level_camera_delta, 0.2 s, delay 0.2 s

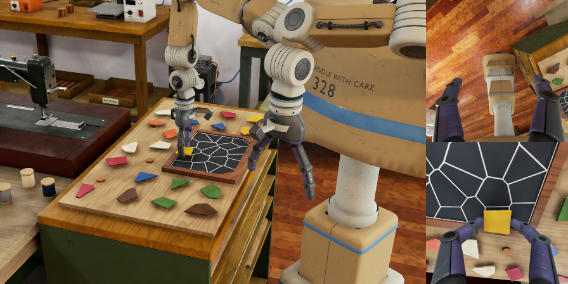R -77 797 1516, 0 100 1, -19 1 -98, 47, tips 0 -32 146, 0 32 147. L 141 549 927, 0 100 0, -69 0 72, 126, tips 0 75 146, 0 -74 147. Base. Camera 853, 1 45 89, 100 -1 0

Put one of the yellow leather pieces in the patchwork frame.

R499513501500500500497t500500500i500499500 L500500500500500500500 B500500500
